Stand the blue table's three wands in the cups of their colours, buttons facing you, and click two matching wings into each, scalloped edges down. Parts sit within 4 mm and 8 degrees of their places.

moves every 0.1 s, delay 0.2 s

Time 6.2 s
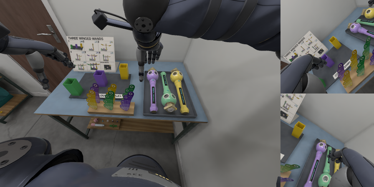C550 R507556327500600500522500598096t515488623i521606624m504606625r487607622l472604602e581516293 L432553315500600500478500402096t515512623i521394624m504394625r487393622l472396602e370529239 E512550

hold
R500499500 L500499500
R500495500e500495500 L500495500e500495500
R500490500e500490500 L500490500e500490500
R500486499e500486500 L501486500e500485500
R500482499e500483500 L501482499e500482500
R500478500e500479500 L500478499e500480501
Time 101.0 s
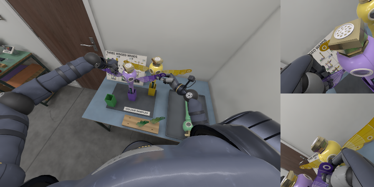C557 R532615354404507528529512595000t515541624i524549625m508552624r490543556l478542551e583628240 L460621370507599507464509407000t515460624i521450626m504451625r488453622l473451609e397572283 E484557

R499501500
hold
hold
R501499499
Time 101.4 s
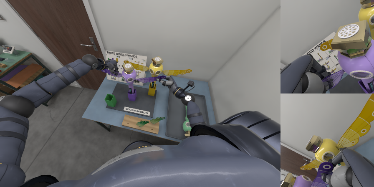C557 R532618354404500529529513595000t515541624i524549625m509552625r490543556l478542551e583627238 L461622370514599506465511407000t515460624i521450626m504451625r488453622l473451609e396574281 E484557

R503499499
R505499498t508535480
R507500497
R507500498 Lt502468483r500504498
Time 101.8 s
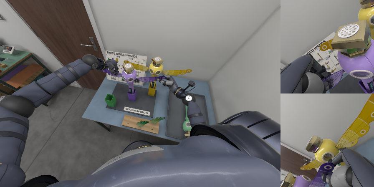C557 R533618354404500529528513595000t515541624i524548625m509553625r490543556l478542551e583627238 L461622370514599506465511407000t515460624i521450626m504451625r488453622l473451609e396574281 E484557

R504500499i492479489m496486492
R502500499
hold
hold
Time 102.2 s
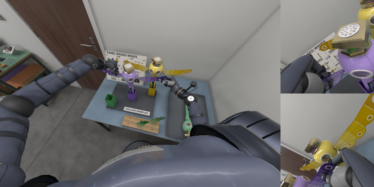C557 R536618353404500529529513595000t515541624i524549625m507553625r490543556l478542551e584627237 L461622370514599506465511407000t515460624i521450626m504451625r487453622l473451609e396574281 E484557

hold
R497494496498502496500
R494487493495505491500
R494484491494507490500
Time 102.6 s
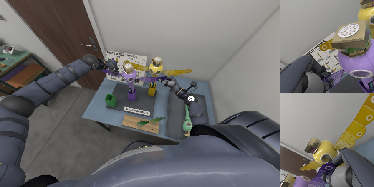C557 R536618353404501529529514595000t514541624i524549625m505553625r490543556l478542551e584626237 L461622370514599506465511407000t515460624i521450626m504451625r487453622l473451609e396574281 E484557

R495484491494507490500e479506494
R494485492494507490500e483505499
R495486494495507491500e489504502
R497491497497504494500e497502504
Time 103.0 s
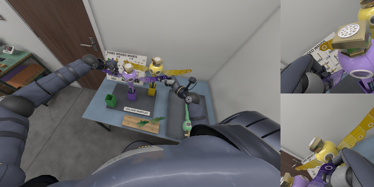C557 R533613349408516536539516591000t514541624i524549625m505553625r490543556l478542551e580627234 L461622370514599506465511407000t515460624i521450626m504451625r487453622l473451609e396574281 E484557

R497497499e503500503
R498500500500500500500e504500502
Re502500501
hold
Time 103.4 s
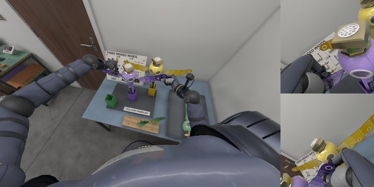C557 R532610348413526541546517587000t514541624i524549625m505553625r490543556l478542551e578628235 L461622370514599506465511407000t515460624i521450626m504451625r487453622l473451609e396574281 E484557

Rt510535480i492478488m500485491
hold
R500500500
hold
hold
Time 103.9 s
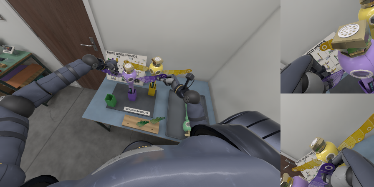C557 R532609348413525541546517587000t514541624i524549625m505553625r490543556l478542551e579628235 L461622370514599506465511407000t515460624i521450626m504451625r487453622l473451609e396574281 E484557

R500500501501500500500
R499499503
R498499502501499499500
R498500501
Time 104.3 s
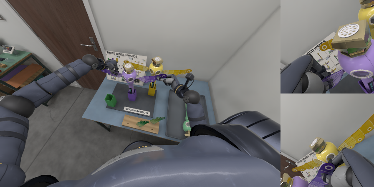C557 R532609348413525542546516587000t514541624i524549625m505553625r490543556l478542551e579628235 L461622370514599506465511407000t515460624i521450626m504451625r487453622l473451609e396574281 E484557

R498500501
R497500501
R497500501e501500501
R497500500e504499501
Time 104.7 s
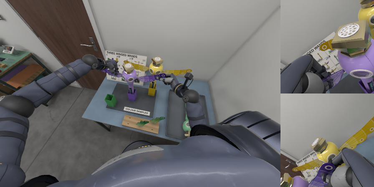C557 R531609349412525541545515588000t514541624i524549625m505553625r490543556l478542551e578628236 L461622370514599506465511407000t515460624i521450626m504451625r487453622l473451609e396574281 E484557

R498499500e503499501
R499498500e501500502
R499497500e500501502
R499499500500500501500e499501500
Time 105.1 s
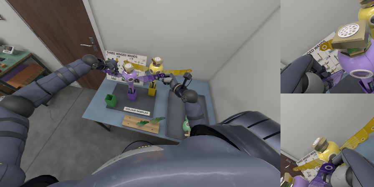C557 R530609349412525541546516588000t514541624i524549625m505553625r490543556l478542551e579628237 L461622370514599506465511407000t515460624i521450626m504451625r487453622l473451609e396574281 E484557

R500507500502500506500e502498491
R502516499503500510500
R503524499505500515500
R503526499505500516500
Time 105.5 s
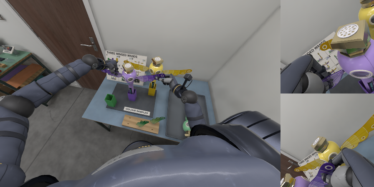C557 R530611349411520541545517588000t514541624i524549625m505553625r490543556l478542551e580628236 L460622370514599506465511407000t515460624i521450626m504451625r487453622l473451609e396574281 E484557

R503518499503500511500
R502507500
hold
hold
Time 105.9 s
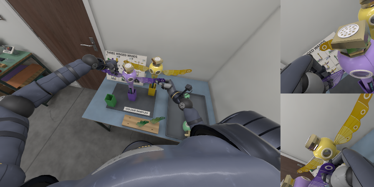C557 R531618349409501542541519589000t514541624i524549625m505553625r490543556l478542551e587624231 L461622370514599506465511407000t515460624i521450626m504451625r487453622l473451609e395574281 E484557

R500499503501498499500 L501500501500504500500
R501499506501497499500 L503499502500506500500
R503500508500496500500i492477487 L503500501500503500500
R502500508500496500500 L502500499500499500500
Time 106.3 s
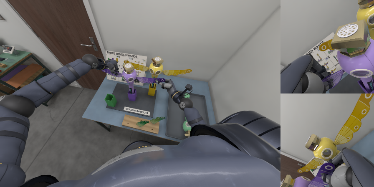C557 R531618350408501540540518590000t515541624i524549625m505553625r490543556l478542551e590623233 L461622371514599506462511408000t515460624i521450626m504451625r487454622l473451609e396574282 E484557

R501500508500496500500 L501500497500497500500
R500500507500497500500 L500500497499496500500
R498500504500498500500 L502501497
R497500502 L506500498
